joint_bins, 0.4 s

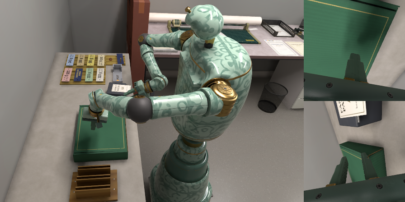R joints 74 45 -132 136 19 -117 68, 377 -201 927, 87 -2 -50, -50 1 -87, 30. L joints 99 15 -119 78 112 -60 -13, 552 60 946, 17 -15 -97, 99 0 17, 0. Torso joints 385. Base. Camera 436 915 1823, -14 -76 -63, -99 11 9

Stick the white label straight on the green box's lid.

56 159 146 99 35 102 151 70 128 128 128 128 128 128 128 0 128 128 128 128
